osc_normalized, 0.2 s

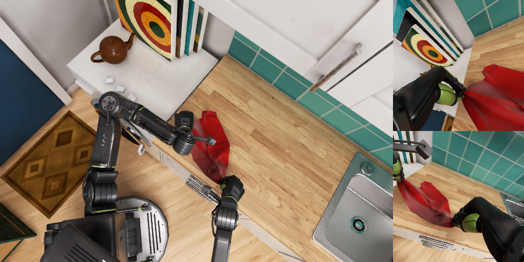R 495 200 1083, -14 24 -96, 79 61 3, 0, tips 13 45 124, 24 50 125, 3 45 125, -10 43 56, -22 42 51. L 394 469 1040, 4 15 -99, -17 -97 -16, 0, tips 14 -37 125, 25 -47 125, 7 -49 126, -10 -43 56, -22 -42 51. Camera 279 129 2083, 14 28 -95, 98 -14 10

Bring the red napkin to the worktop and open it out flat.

[-0.015, 0.076, 0.181, 0.164, 0.118, -0.061, 0.99, 0.000, 0.000, 0.000, 0.000, 0.000, 0.000, 0.000, 0.000, 0.000, 0.000, 0.000, 0.000, 0.000, 0.000, 0.000, 0.126, 0.124, 0.230, 0.111, -0.030, -0.182, 1.00, 0.000, 0.000, 0.000, 0.000, 0.000, 0.000, 0.000, 0.000, 0.000, 0.000, 0.000, 0.000, 0.000, 0.000, 0.000]
